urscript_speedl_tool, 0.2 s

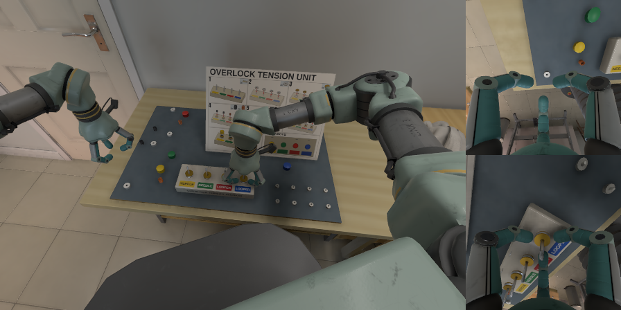R 36 610 380, 0 100 0, -11 0 -99, 36, tips 0 -26 132, 23 13 133, -23 13 133. L -360 519 421, 0 100 0, 95 0 32, 34, tips 0 25 133, 22 -13 133, -22 -13 133. Base. Head -18 51. Camera 658, 0 79 62, 100 0 0

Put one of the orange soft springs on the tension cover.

speedl(in_tool([0.000, 0.000, -0.089, 0.00, 0.00, 0.00]), a=5) # right
rq_move(190) # right
set_thumb([0.000, 0.000, 0.000]) # right
set_index([0.000, 0.000, 0.000]) # right
set_middle([0.000, 0.000, 0.000]) # right
speedl(in_tool([-0.054, 0.080, 0.032, 0.00, -0.01, -0.05]), a=5) # left
rq_move(215) # left
set_thumb([0.000, -0.017, 0.000]) # left
set_index([-0.017, 0.006, 0.004]) # left
set_middle([0.017, 0.006, 0.004]) # left
set_base([0.000, 0.000, 0.00])
set_head([0.00, 0.00])
